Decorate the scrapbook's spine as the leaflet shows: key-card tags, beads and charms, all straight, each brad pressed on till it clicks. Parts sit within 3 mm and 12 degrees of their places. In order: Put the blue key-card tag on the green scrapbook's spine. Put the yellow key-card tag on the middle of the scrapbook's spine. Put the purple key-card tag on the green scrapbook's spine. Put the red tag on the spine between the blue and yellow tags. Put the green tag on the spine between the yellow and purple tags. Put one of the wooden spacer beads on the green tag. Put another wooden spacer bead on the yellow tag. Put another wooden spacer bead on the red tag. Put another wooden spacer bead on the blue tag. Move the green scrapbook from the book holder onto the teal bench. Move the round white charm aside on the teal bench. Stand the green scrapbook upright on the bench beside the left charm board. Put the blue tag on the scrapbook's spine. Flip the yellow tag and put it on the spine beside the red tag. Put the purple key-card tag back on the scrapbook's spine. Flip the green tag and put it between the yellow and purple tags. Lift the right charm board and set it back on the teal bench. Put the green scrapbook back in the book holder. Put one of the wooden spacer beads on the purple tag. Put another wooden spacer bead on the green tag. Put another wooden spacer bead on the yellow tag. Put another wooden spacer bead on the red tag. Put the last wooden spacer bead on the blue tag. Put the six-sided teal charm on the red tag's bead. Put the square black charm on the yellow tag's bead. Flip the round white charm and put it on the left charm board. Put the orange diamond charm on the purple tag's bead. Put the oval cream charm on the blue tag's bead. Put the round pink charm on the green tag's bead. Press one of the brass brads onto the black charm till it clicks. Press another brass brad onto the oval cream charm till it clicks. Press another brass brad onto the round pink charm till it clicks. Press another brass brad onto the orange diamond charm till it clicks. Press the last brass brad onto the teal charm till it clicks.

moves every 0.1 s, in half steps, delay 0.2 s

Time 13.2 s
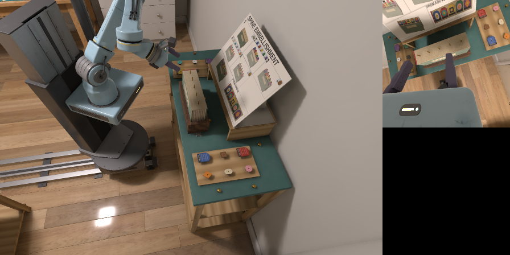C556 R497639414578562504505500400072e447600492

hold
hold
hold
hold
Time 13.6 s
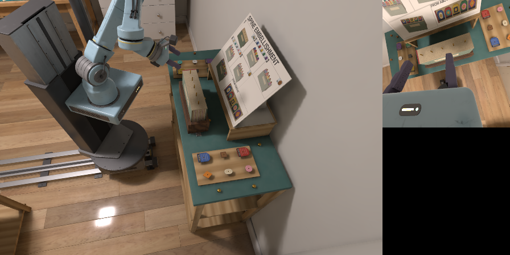C556 R497639416578562506507500400072e445600493

hold
R501486493
R506472481
R515476454
R525488428500498503480
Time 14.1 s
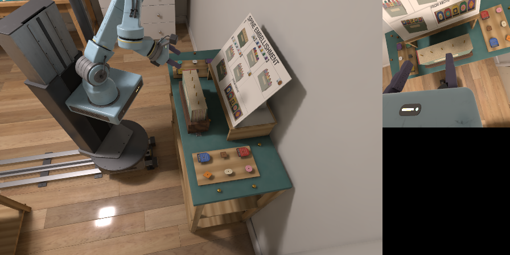C556 R498637414578562506507500400072e445599493

R531496409499498504500
R532498402499498504500e545492400
R532504399500498506500e546500399
R532512399499498507500e544508399
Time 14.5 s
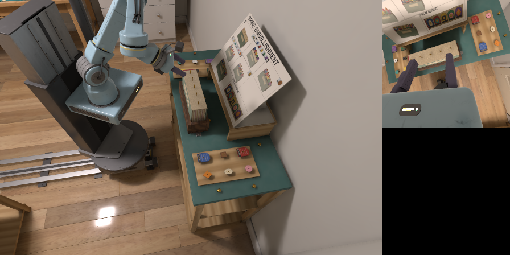C556 R503634398577564506508500400053e450595478

R531526404499496507500e545518403
R530546408499496507500e550530407
R528564419497498506500e550540418
R522576434499498504500e548546430
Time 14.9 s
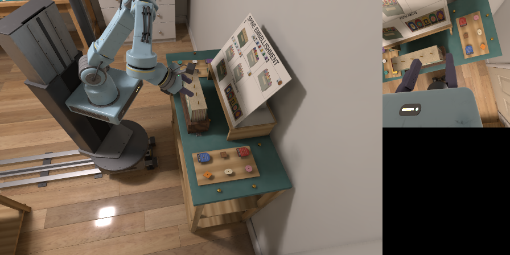C556 R510638377573568508511500401052e460596456

R519588444499496507500e548552438
R516598450499496507500e547558445
R512598460499498507500e542560454
R510600466499498507500e539562460
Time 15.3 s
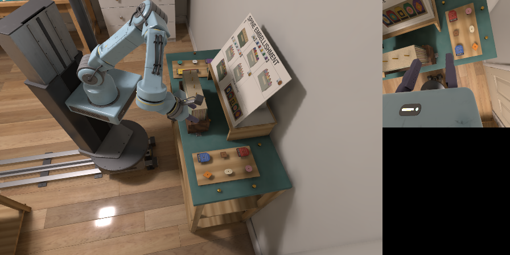C556 R515656362570571510514500401052e470606440

R510602468499496504500e538564461
R510602468499496504500
R509598470499498504500
R507596471500498506500
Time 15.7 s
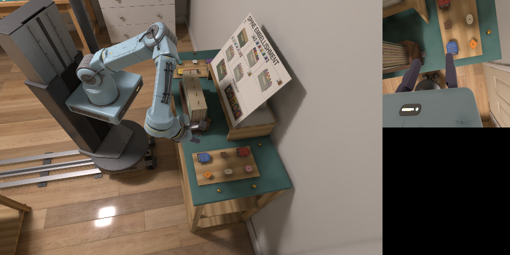C556 R518678355566574511516500401052e479620430

R506584476
R503564481499500501500
R504546487499500501500
R505530491e510528492
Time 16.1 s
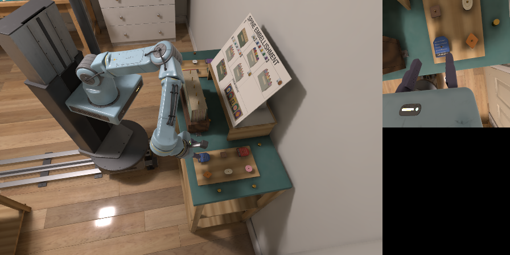C556 R519697349564576512518500402052e484633421

R501514496
hold
hold
hold
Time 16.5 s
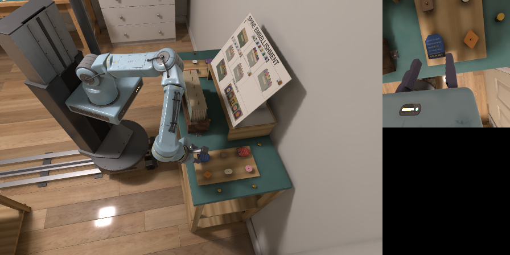C556 R520703347563577512518500402052e486639419

R511506502
R523512505
R533520506
R531522507
R524524506
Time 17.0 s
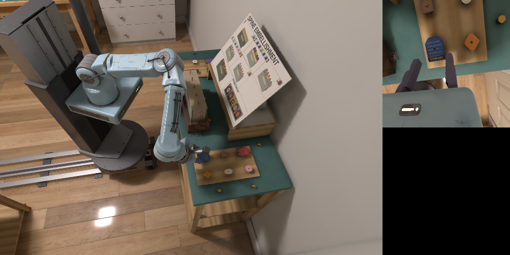C556 R522704348563576512518500402052e487640419

R514520505
R505514507
R500506508
hold
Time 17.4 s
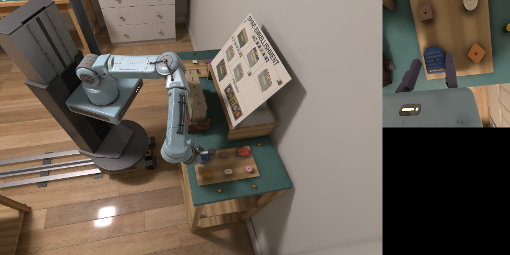C556 R527709349563577512518500402052e488644420

hold
R500500500499500501485
hold
R500500500500500500500
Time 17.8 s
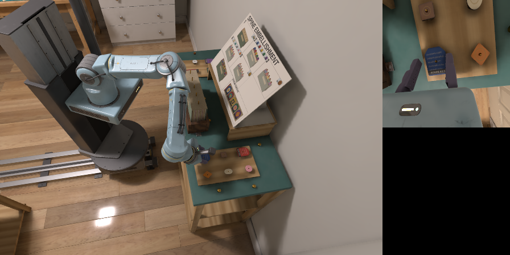C556 R528710350563576512518500402052e489644421

hold
R500500500500500500492
hold
R500498500
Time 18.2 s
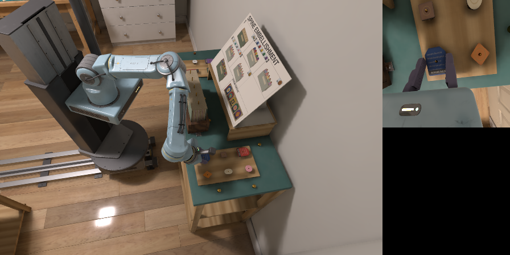C556 R528710350563577511518500402041e489644421

R497484503500500500504
R492466509
R483446522
R473430535
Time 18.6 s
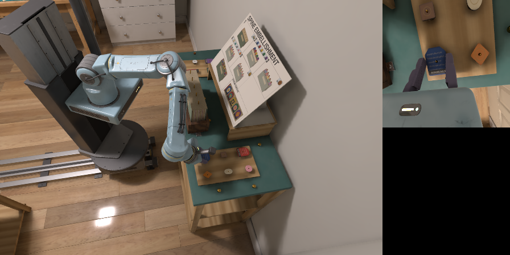C556 R527708350563577511518500402041e488643422

R467420545e484438550
R461418551e480438555
R460416556e473434559
R460418558
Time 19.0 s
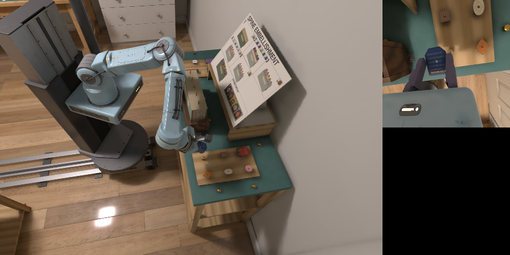C556 R522694357563577511518500402041e486632430

R463426567
R465434577
R469444588500498500500
R473456592e463464591
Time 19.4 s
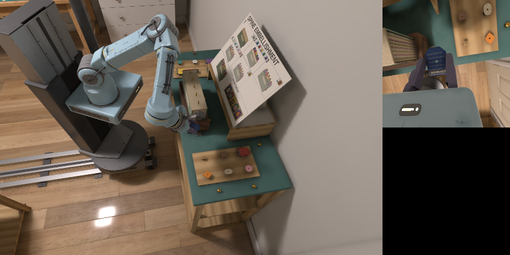C556 R513677370563577511518500402041e479617443

R479468597e463476597
R481476604e461482602
R484486607e457490604
R488494605e455498600
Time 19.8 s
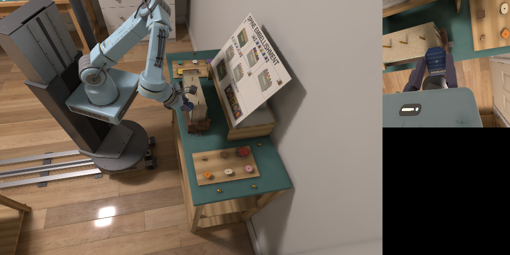C556 R507667390563577511518500402041e471609463

R491498608500498500500e451506601
R491500608e446510600
R491502605e442514596
R490504597e442518588
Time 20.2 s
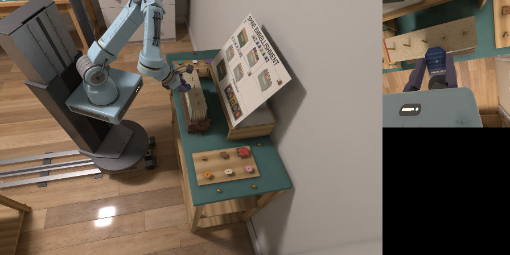C556 R504665413563577512519500402041e460608486

R493506585e447520573
R495506568e455518559
R495508547e471514538
R497510530e481510523
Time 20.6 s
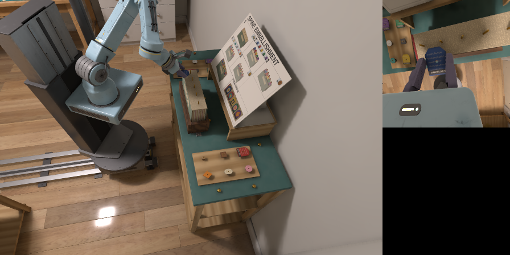C556 R502666435563577512519499402041e448612506

Re493506510
R500502503
R500500500
hold
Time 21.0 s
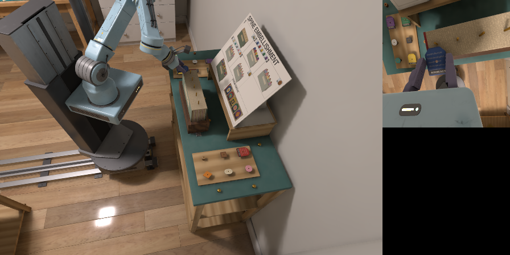C556 R501667442563577512519500402041e443614512

R503500500
R514500502
R527502506
R536504508
R537504510
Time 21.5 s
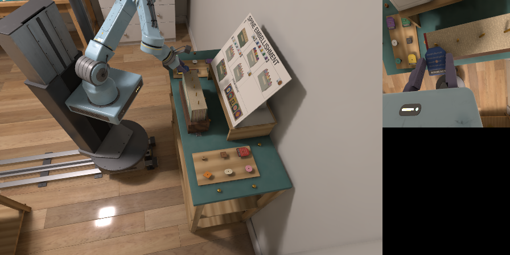C556 R503667442563577512519500402041e444614512

R527506506
R514510502
R506510500
R501512501
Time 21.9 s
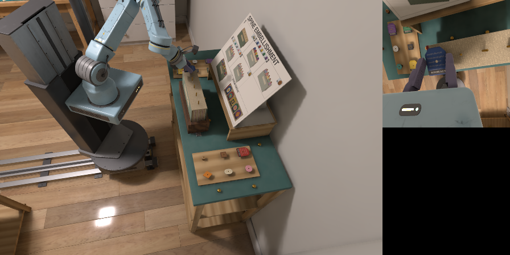C556 R510669444563577512519500402041e446616512

R500516500e509512502
R500518500e510512501
R500520500e508510500
R499518499e508508500
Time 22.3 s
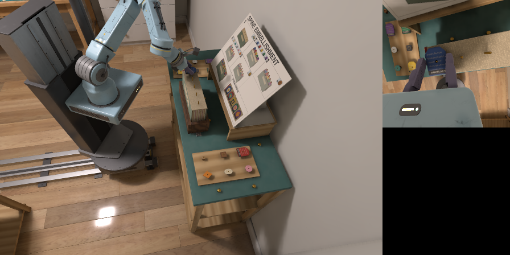C556 R511671444563577512519500402041e447618512

R500510500e506506500
Re501502499
hold
R500500500
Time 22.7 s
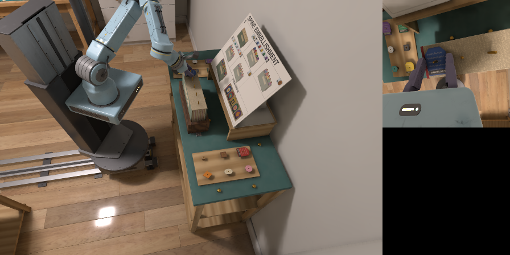C556 R511675444563577512519500402041e449620512

R500500500500500500510
R500500500500500500507
hold
hold
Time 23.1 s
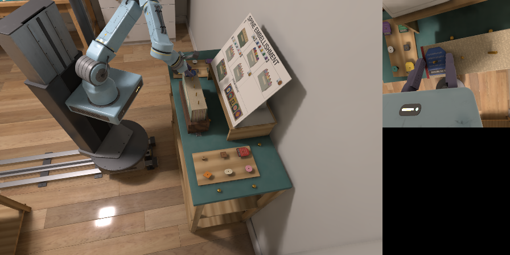C556 R511675444563577512519500402047e449620512

R500498500
R500486497
R500470497
R491460513501500501500
R480462536500502503504
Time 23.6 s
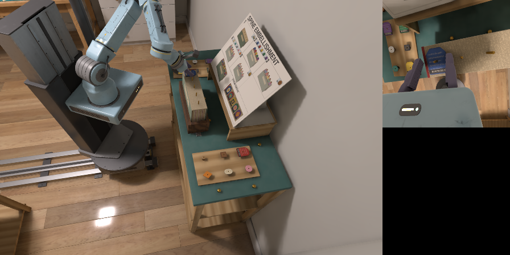C556 R511673444563577512519500402048e448619512

R469476561499502504500e436508550
R460494577499502507500e424524563
R456508584498504509500e417532565
R456522584499504510500e416536562
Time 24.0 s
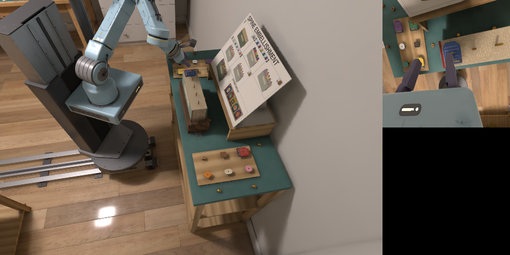C556 R505666453561578511518500402052e438617518

R461544573500504508500
R467562562499504507500
R473578554498504509500
R478586539499502510500e479556532
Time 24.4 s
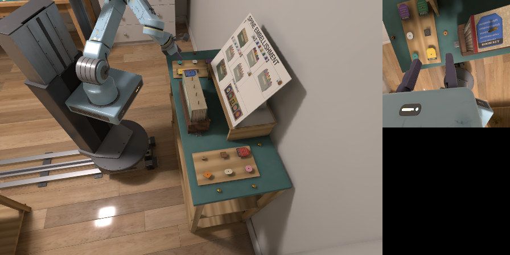C556 R496673470556582509515500401052e421625530

R483586530500502508500e488556527
R486582528500502506500e490552523
R487570520499502504500e491544519
R488554516e491534513
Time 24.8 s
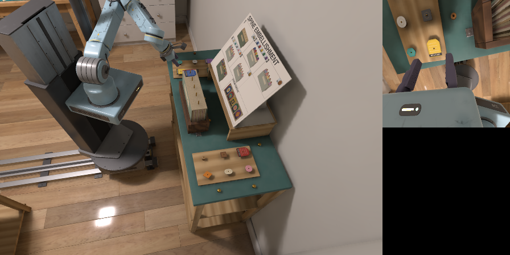C556 R492692479551586507513500401052e415637538

R492538515e492526509
R498524509
R497512503
hold
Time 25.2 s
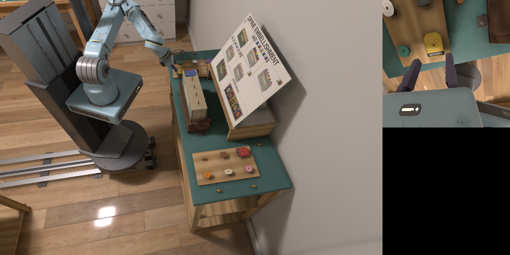C556 R490703482550587506512500401052e413645541

R500500500
hold
hold
hold
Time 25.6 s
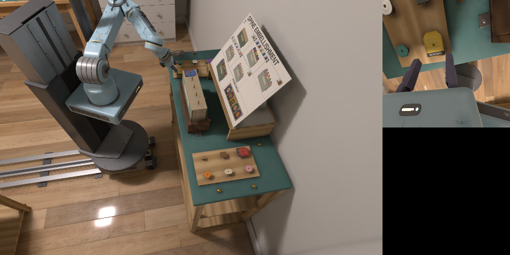C556 R489703483550587506512500401052e413646542

R511508502
R521514503
R529520504
R530522506
R523522505500502500500
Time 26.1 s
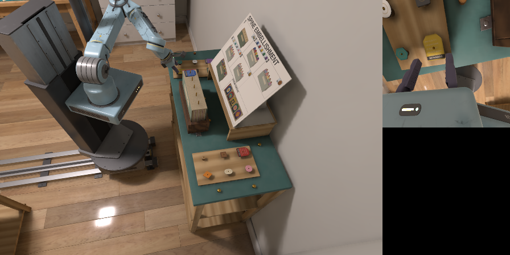C556 R492705483550587506512500401052e415647542

R513518504
R503512506
R499506507
hold
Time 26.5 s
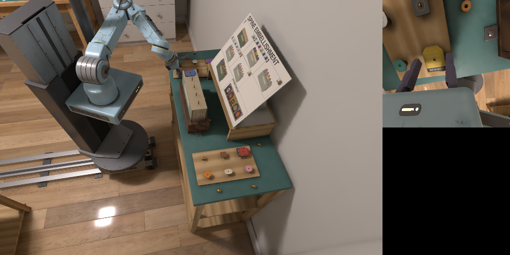C556 R497710484550587505511500401052e418651542

R500500503
R501500501500500500485e500504500
R500500500e504508498
hold
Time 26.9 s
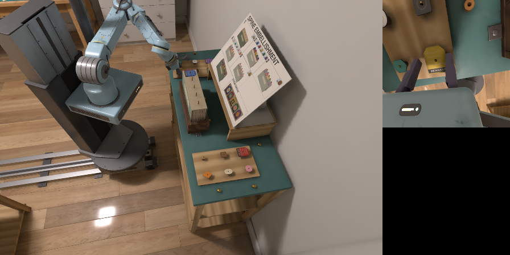C556 R497710485550587505511500401052e418651542

hold
R500500500500500500492
R500500500
R500498500
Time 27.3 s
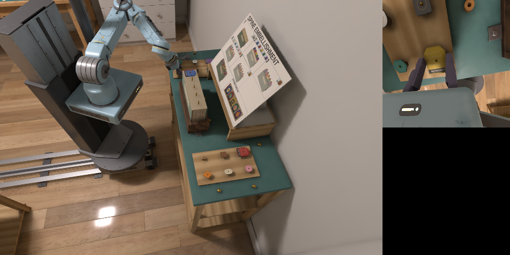C556 R497710485550587506511500401041e418652542

R500484497500500500504
R501464493
R502442483500498500500
R504428471e513446480
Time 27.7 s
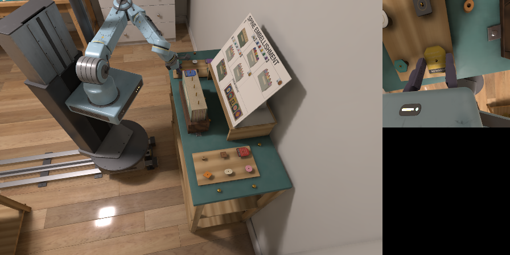C556 R497709485550587505511500401041e418651542

R507416460e521442474
R508410456500498500500e526440469
R509410451500496500500e527438465
R510412444e531438460
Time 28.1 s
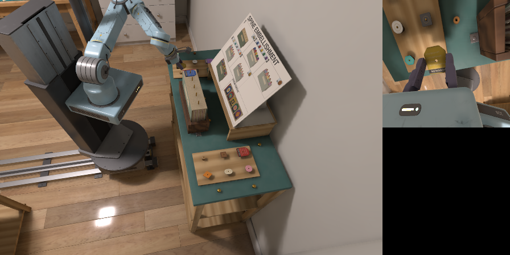C556 R498694479550587506512500401041e420639538

R511422434500498500500e539440454
R512432424500496500500e550444448
R514450413e561452439
R516464406499498501500e569458433
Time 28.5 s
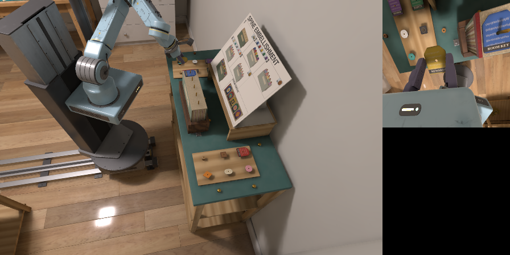C556 R500675467550586508515500401041e427626529

R517478402499496501500e575464427
R517492399e576472423
R517500399500498500500e574480419
R515502403e569484419
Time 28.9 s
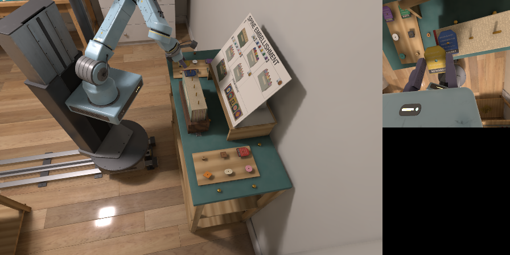C556 R503666446549587509518500402041e442616515

R513504417500498500500e558490428
R510506433e545494441
R506510454e531500460
R505512474e519504477
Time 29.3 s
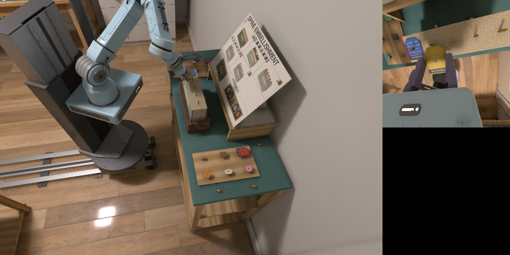C556 R506666426548587510520500402041e456612498

R502508489e509504490
hold
hold
hold
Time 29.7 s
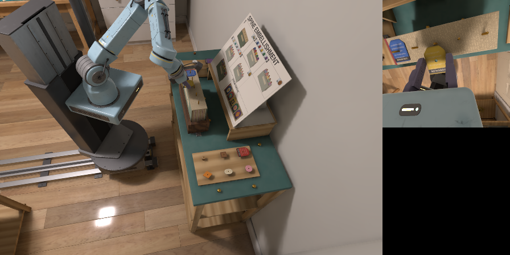C556 R507668419548587510520500402041e461612492

R520500505
R540500510
R539506508
R526510505
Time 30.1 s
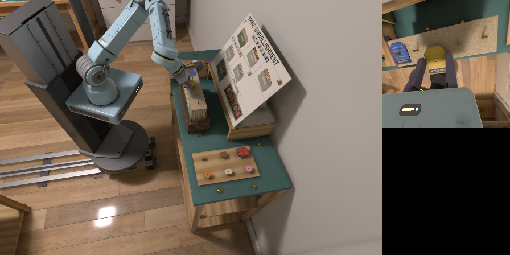C556 R510668419548587510520500402041e461613492

R513512504
R504512501
R500514500
R500518500
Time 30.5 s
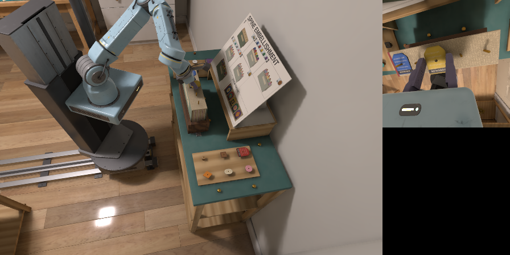C556 R515670420548587510520500402041e463615492

R500518500
R500516500
R500512500e507510501
Re506508503
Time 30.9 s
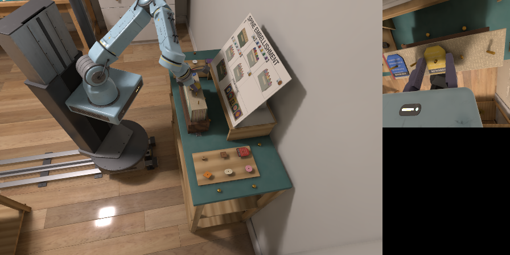C556 R515674420549587510520500402041e464616492

hold
hold
R500500500500500500510
R500500500500500500507
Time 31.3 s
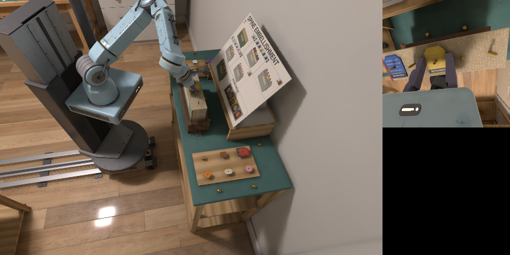C556 R515675420549587510520500402041e465618492

hold
hold
R500496500
R500482497
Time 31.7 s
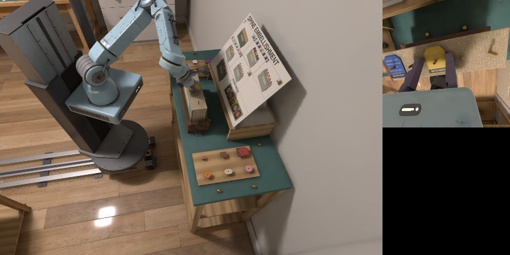C556 R515675420549587510520500402048e465618492

R501468499
R505462521501500499500
R511464550500500497500
R516476577500502497500e457504559
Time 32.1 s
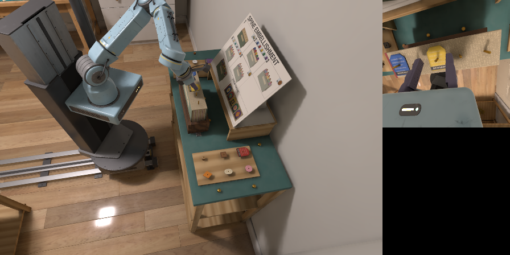C556 R515670420549587510519500402048e464616492

R518490595501502496504e454516571
R519498601500502494500e451520572
R519498601500502494500e448520569
R519500601501502493500e449524562
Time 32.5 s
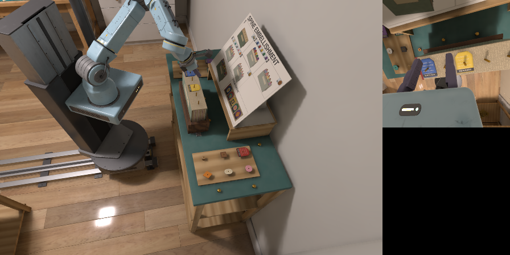C556 R519666438551585510518500402052e455615503

R520502602503502494500e449526559
R517508600501502496500e451528553
R517516597501502493500e456534552
R519526598501502493500e458542551
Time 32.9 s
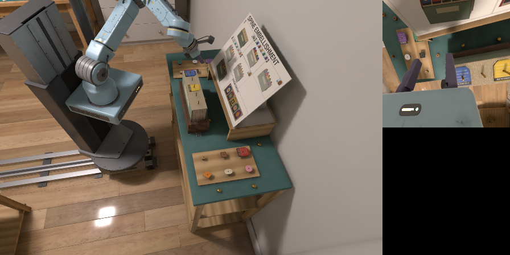C556 R523666460555583509516500401052e444621517

R518534595501502493500e462548547
R518544587501502493500
R515556581500502494500
R513568574501502496500
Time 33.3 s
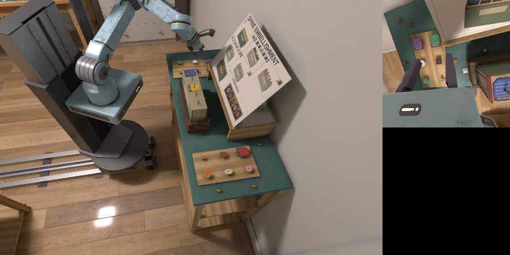C556 R527673481559580509515500401052e435629528

R512576567503502494500e483570533
R511578559
R511574553501502496500
R508564545
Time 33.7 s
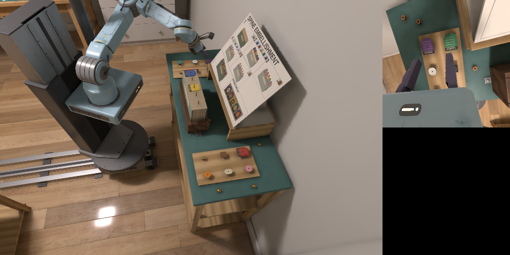C556 R530688497562578508513500401052e429643536

R506552538500500497500
R504536525
R502522515
R500512508
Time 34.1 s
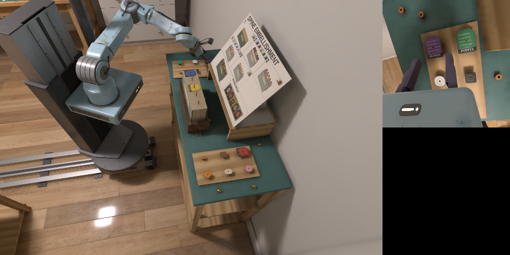C556 R532701506564577508512500401052e427654540

hold
R500500500
hold
hold
hold
